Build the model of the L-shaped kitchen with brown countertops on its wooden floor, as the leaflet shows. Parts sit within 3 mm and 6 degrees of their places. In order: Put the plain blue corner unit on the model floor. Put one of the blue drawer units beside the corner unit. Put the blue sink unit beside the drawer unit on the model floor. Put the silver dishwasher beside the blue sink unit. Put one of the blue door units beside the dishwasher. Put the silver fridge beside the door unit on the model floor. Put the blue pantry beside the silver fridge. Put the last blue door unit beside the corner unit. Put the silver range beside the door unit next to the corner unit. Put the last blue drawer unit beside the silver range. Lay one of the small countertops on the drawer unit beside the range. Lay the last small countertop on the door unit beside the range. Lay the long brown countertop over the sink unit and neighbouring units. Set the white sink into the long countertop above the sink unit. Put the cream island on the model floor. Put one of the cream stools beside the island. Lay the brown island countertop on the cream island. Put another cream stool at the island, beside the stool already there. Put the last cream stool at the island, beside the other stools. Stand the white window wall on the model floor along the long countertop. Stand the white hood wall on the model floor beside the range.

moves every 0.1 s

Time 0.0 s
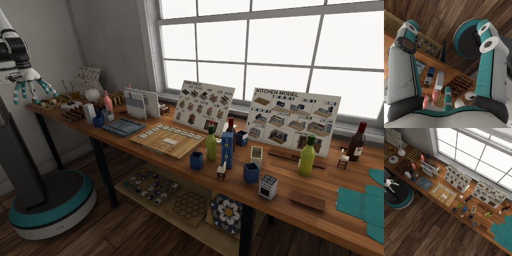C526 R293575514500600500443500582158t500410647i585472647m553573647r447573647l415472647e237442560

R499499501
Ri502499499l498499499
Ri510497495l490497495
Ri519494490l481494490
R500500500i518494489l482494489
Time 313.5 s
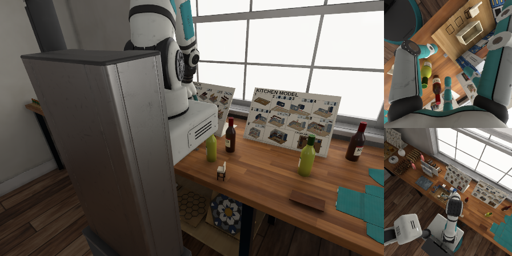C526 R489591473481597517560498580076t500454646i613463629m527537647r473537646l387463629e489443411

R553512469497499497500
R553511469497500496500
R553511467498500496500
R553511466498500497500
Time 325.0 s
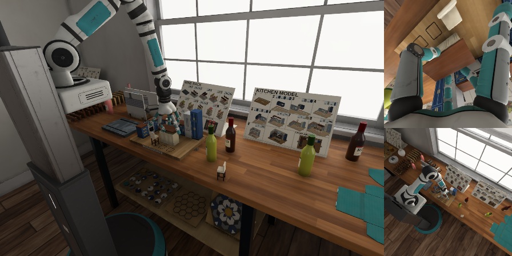C526 R463626507501600500559500581060t500462647i606466636m522531647r478531647l398467638e437466492

hold
hold
R500499499
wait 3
R500501499
R499503499
R499505499
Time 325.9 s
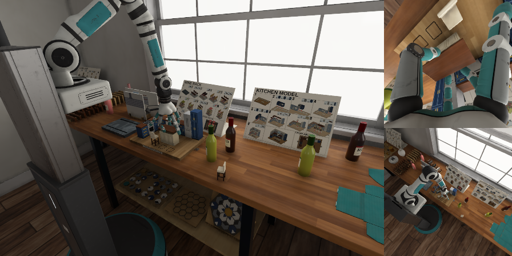C526 R463627507501600500559500581060t500462647i606466636m522531647r478531647l398467638e438467492

R499505499
R499505499
R499505499m500497500
R499505499
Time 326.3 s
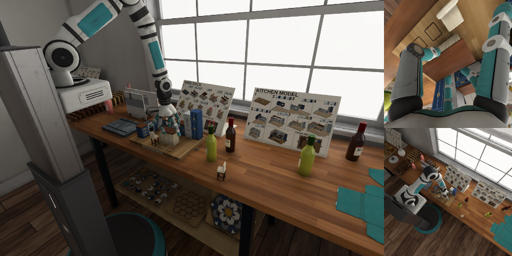C526 R463630507501600500559500581060t500462647i606466636m522531647r478531647l398467638e439469493

R500503499
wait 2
Rm499497499
Rt500502500m500499500r500499500
Rt500499500m500501500r500501500
hold
Rt500499500m501501500r499501500
Rt500499500
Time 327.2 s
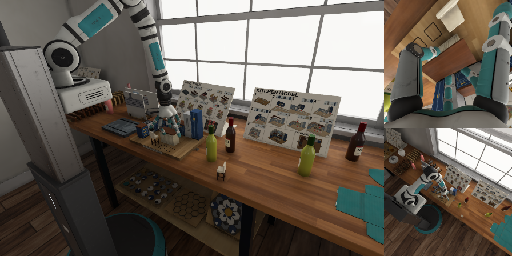C526 R463631507501600500559500581063t500460647i606466636m523532647r477532647l398467638e440470493

Rt500498500m502502500r498502500
Rt500496500m503503500r497503500
Ri503499498m503503500l496499497
Ri505498496l493498494
Rm500501500l492497493
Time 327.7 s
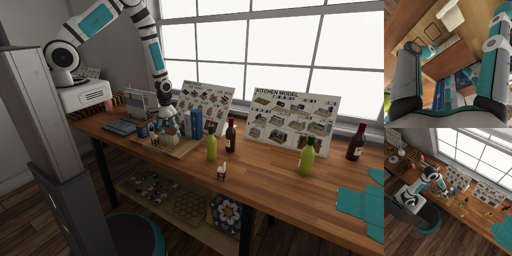C526 R463631507501600500559500581071t500457647i607465634m526535647r475535647l395466636e440470493

R499494500i504498496l493498494
R499487500i504499497
R500482498500501500500l497499498
R502480496t500501500m499498500r501499500
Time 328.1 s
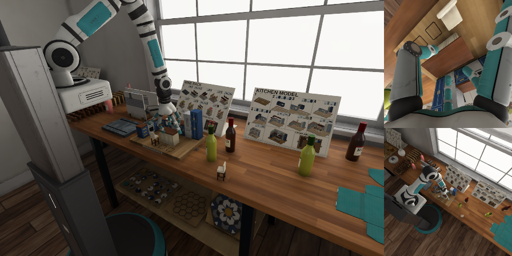C526 R463626507501600500559500580071t500456647i612464630m526535647r475535647l388464629e437466492

R506479492499503501500t500505500m497495499r503496500
R510478488499505501500t500508500m495493500r505493500
R517477479499509500500t500510500m494491500r506492500
R523478471499512500500t500511500m493491500r506491500
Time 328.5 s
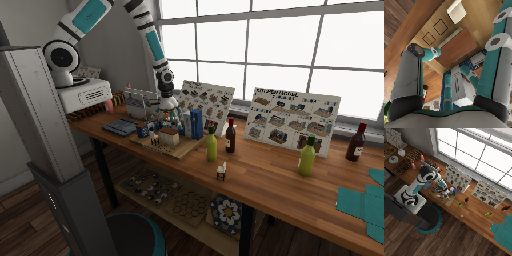C526 R468617502500600499565501576056t500464647i611464631m521529647r479529647l387463629e434460485

R530479462498515501500t500511500m493491500r506491500
R536480457497518501500t500508500m496495500r506491500
R539480454496521500500t500506500m496495500r504495500
R539480453496523499500t500502499m498497499r501498499
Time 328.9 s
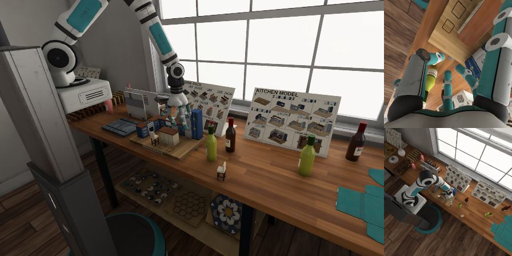C526 R482608484498600496583504556033t500476647i611464631m515521647r486520647l387463629e436457473

R539479453496524499500t500504498i499500500m497495498r502497498l502501502
R539479453496524499500t500501499i502499498m499499499r501499499l500500499
R539480453496524499500t500503499i501499499m498498499r502497499l501500501
R538480453495524499500i500500499l503501503
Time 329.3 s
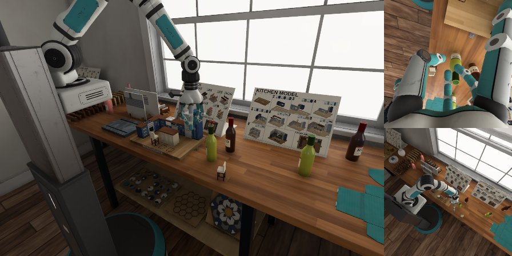C526 R499600464497600492597505523027t500479645i611464631m513518646r487518646l388464630e439457463

R538480454495524499500i498501502l506502505
R538479454496523498500i496501503l504501504
R538479454496521498500i494502505l503501502
R538480454496520498500i496501503m500499500l503501502
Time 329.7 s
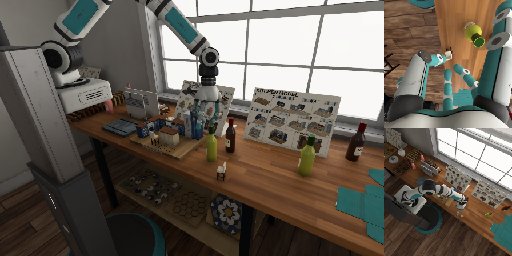C526 R516591444495599487599504488024t500480645i607465635m512517646r488516645l393465634e443461454

R535492457496517498500i496501503
R531508461496515498500l504501503
R521530474497510498500t500497502i503499497m501502501r499502502l497499498
R509549488t500498502i509497492m501502501l491497493
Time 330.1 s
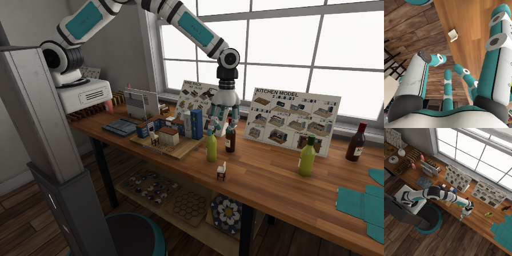C526 R529594427493599484594501467024t500480645i604466637m512516646r488516646l396466636e451473447

R500555498r499501501
R498551502500500499500
R498541502
R498532501
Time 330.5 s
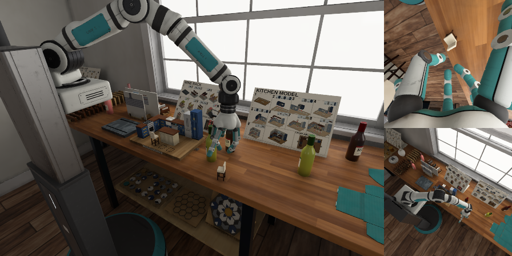C526 R530616427493598484594501466027t500478647i612463629m513518646r487517647l388464630e458486446

R498519500
R499508500
hold
hold
